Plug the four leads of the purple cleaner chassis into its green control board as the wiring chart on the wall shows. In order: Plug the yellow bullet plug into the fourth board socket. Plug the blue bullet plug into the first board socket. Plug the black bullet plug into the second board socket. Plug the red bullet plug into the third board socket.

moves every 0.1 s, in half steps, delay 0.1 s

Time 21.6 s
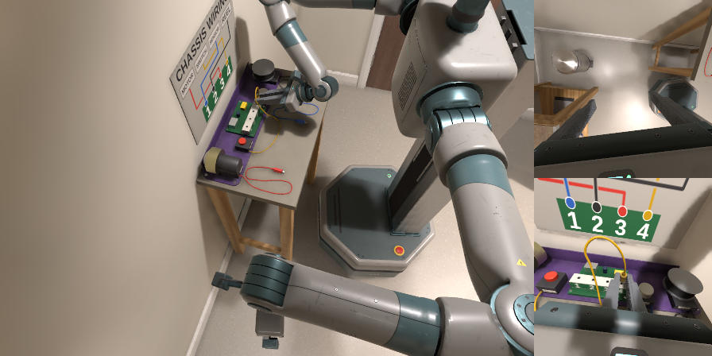C561 R479741466415545527530500595014e499665509 L495699281500600500505500600128e579628264

R503512501e496498484
R503512501e495492481
R503512501e495492476
R503498501e502502510
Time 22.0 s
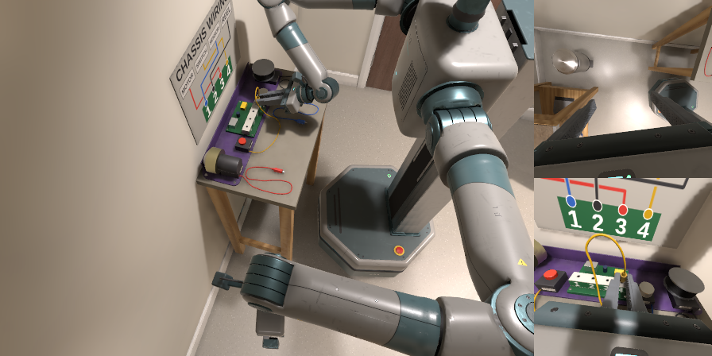C561 R480742466414543527530500595014e498665505 L495699281500600500505500600128e579627264

hold
hold
hold
hold
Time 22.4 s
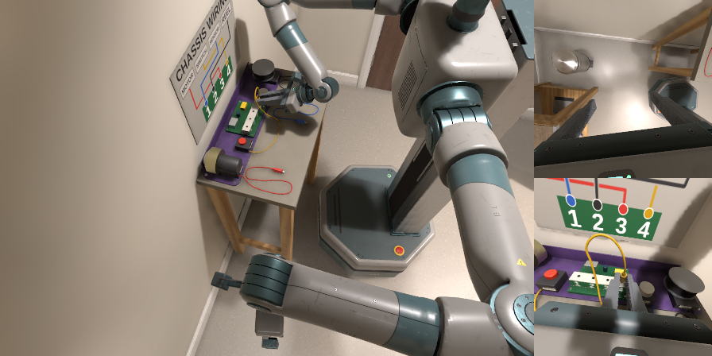C561 R480742466415545526530500595014e499666508 L495699281500600500505500600128e579627264

hold
Re497492493
hold
Re496486489
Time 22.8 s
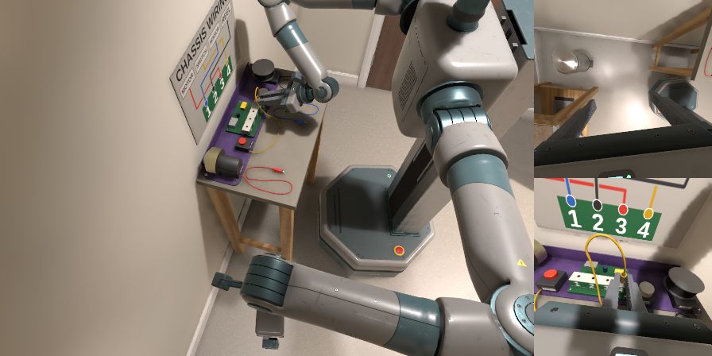C561 R480742466414544526530500596014e498665507 L495699281500600500505500600128e579628264

hold
R503498501
hold
hold
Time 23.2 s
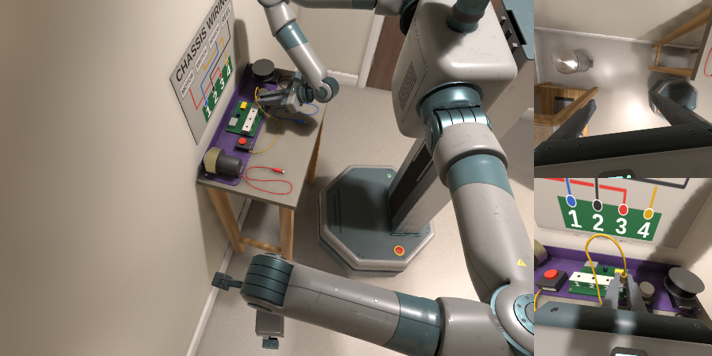C561 R480742466414544527530500596014e498664506 L495699281500600500505500600128e579628264

R503494501503500507500e487474443
R503492501506500515500e484448389
R498490501506502517500e486450379
R496492501507502512500e494470415
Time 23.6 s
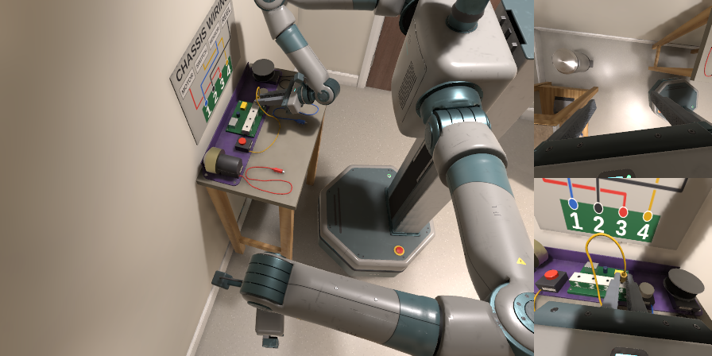C561 R480741466411538527529500596014e496658492 L495699281500600500505500600128e579627264

Re499488458
R500498504501502504500
hold
hold
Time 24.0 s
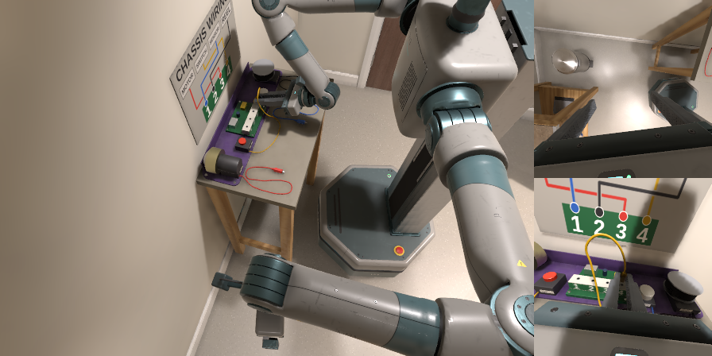C561 R479741466411535529531499595014e496657487 L495699281500600500505500600128e579628264

hold
hold
hold
hold
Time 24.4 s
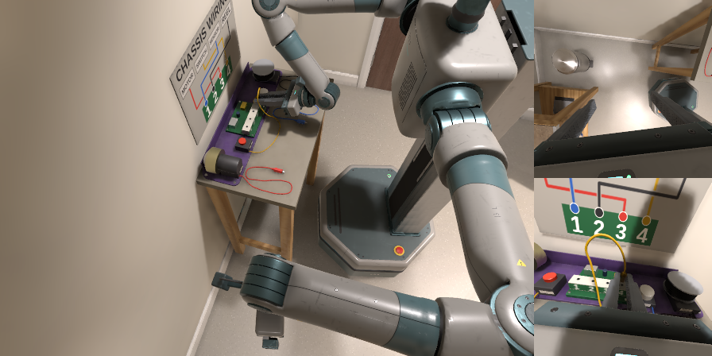C561 R479741466411535529531499595014e496657487 L495699281500600500505500600128e579628264

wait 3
R501496502495500487500
R500496504491500476500
R498494505489500466500
R501496504488498462500
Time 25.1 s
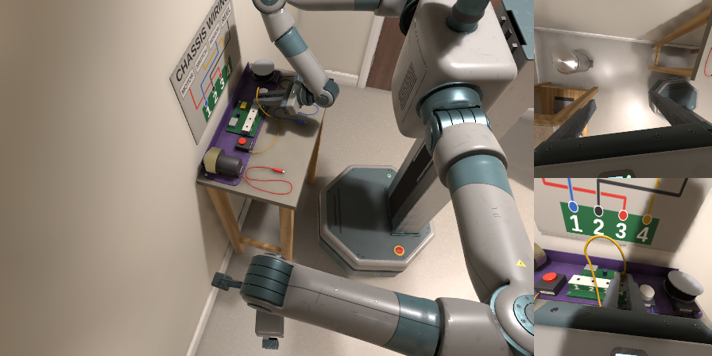C561 R479741466414543528531499595014e497650493 L495699281500600500505500600128e579628264

R503496501487498460500
R504496500485498461500e525436589
R506498500486500463500e525460602
R507498502487500464500e528484609
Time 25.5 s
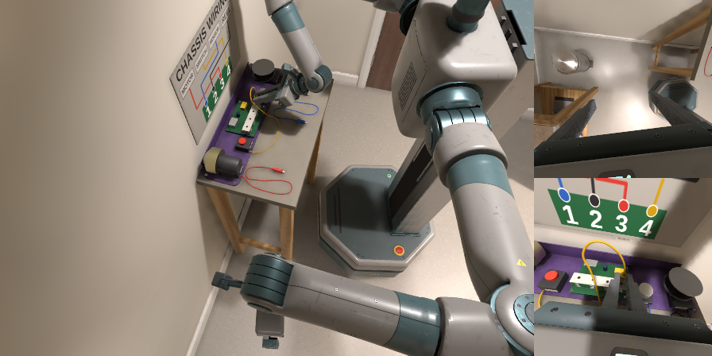C561 R479740466426563524530499595014e500638507 L495699281500600500505500600128e579628264

R507500502489500470500e525498589
R506500500492498478500e520504563
hold
hold
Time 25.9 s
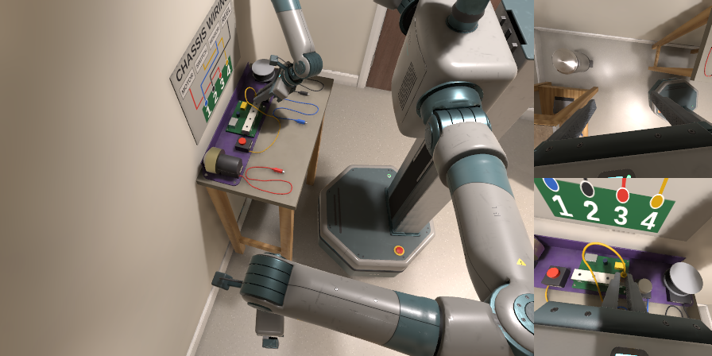C561 R480740466439576519530500595014e504638519 L495699281500600500505500600128e579628264

hold
hold
hold
hold
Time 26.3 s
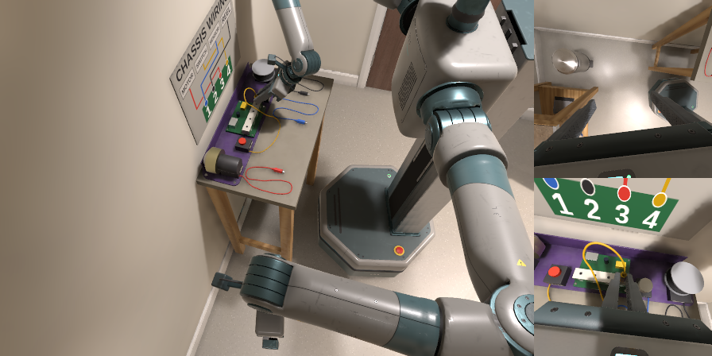C561 R480740466439577519529500596014e504638520 L495699281500600500505500600128e579628264

R501502504e500514506
R501508504498502501500e500528517
R501512504e500538517
R501512504e499536515
R503498501e499500498
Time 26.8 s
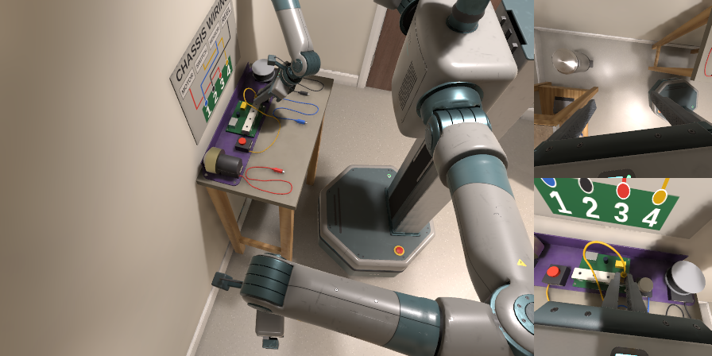C561 R479742466439577519530500595014e504643522 L495699281500600500505500600128e579628264

hold
hold
hold
hold
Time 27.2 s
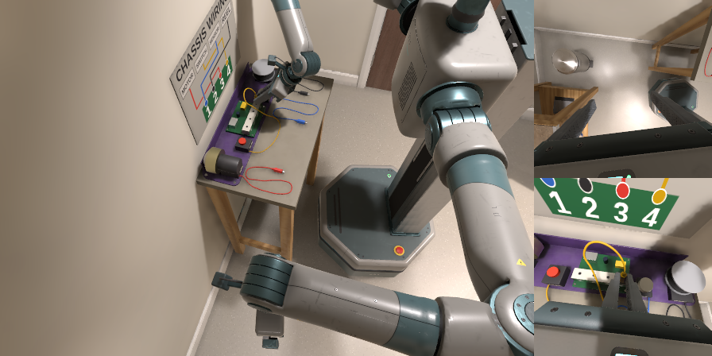C561 R479742466439577519530500595014e504642522 L495699281500600500505500600128e579628264

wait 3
R501498504
hold
hold
R503498501
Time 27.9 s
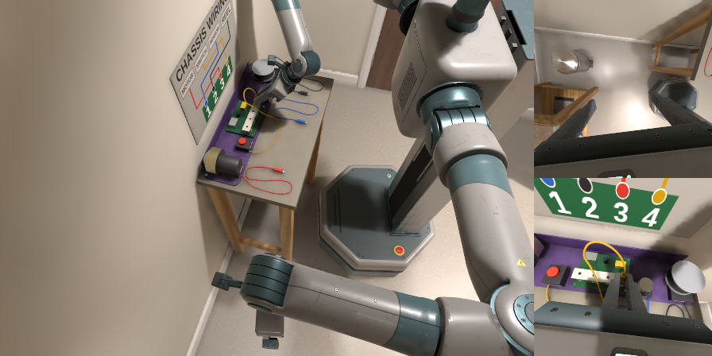C561 R479741466439577519530501595014e504641522 L495699281500600500505500600128e579628264

hold
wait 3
R503502501501500504500
R504504500504500509500
R506508500505498513500
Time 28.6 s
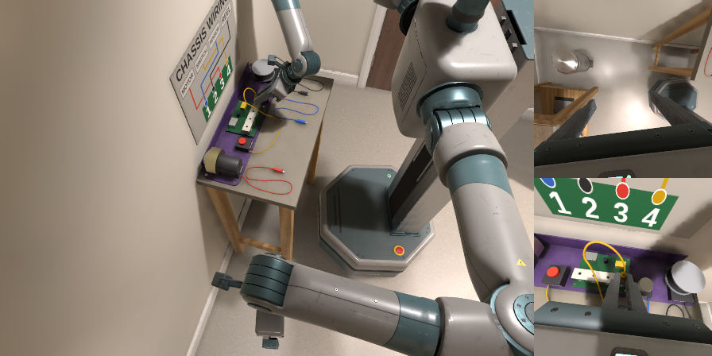C561 R480742466438576519530500595014e504642520 L495699281500600500505500600128e579628264

R504512500
R504516500
R503522501499500498500
R503526501
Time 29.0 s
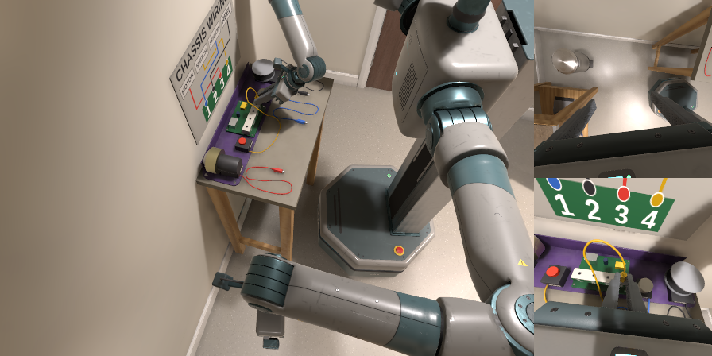C561 R480742466433571521530500595014e502645518 L495699281500600500505500600128e578627264

R501500502499500498500
hold
R501500502498500494500
hold
